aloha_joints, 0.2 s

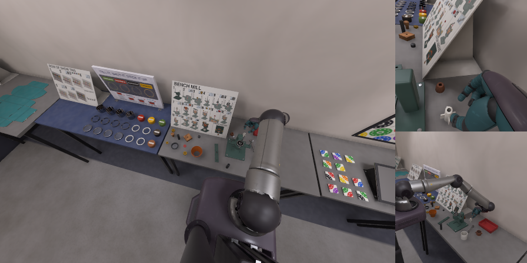R joints 8 90 -32 46 -99 -84 80, 613 -53 878, -34 29 -90, 55 84 6, 14, tips 15 27 124, 15 67 125, 6 43 74, -10 40 66, -22 39 60. Torso joints 846. Base. Camera 10 171 1716, 50 14 -85, 26 -97 0
[0.135, 1.566, -0.567, 0.803, -1.730, -1.472, 1.388, 0.14, 0.015, 0.027, 0.124, 0.015, 0.067, 0.125, 0.006, 0.043, 0.074, -0.010, 0.040, 0.066, -0.022, 0.039, 0.060, 0.846, 0.000, 0.000, 0.000]

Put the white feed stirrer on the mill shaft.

[0.123, 1.584, -0.560, 0.822, -1.721, -1.446, 1.349, 0.14, 0.015, 0.027, 0.125, 0.015, 0.068, 0.125, 0.006, 0.043, 0.074, -0.010, 0.040, 0.065, -0.021, 0.039, 0.060, 0.846, 0.000, 0.000, 0.000]
